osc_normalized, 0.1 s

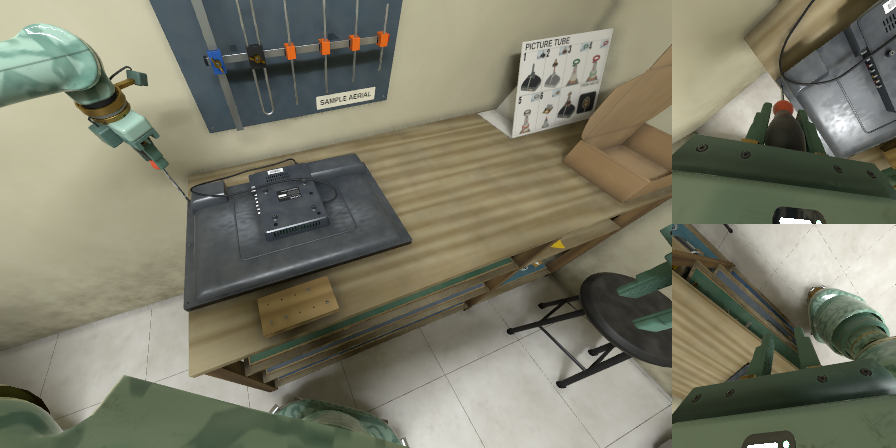R 354 -329 968, 0 1 -100, -100 0 0, 30. L 538 499 917, 17 7 -98, -30 -95 -12, 35. Base. Head 11 53. Camera 182 14 1263, 59 12 -80, 20 -98 0

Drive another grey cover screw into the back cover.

[0.000, 0.000, 0.000, 0.000, 0.000, 0.000, 0.46, -0.002, 0.000, -0.001, 0.054, 0.037, -0.343, 1.00, 0.000, 0.000, 0.000, 0.000, 0.000]
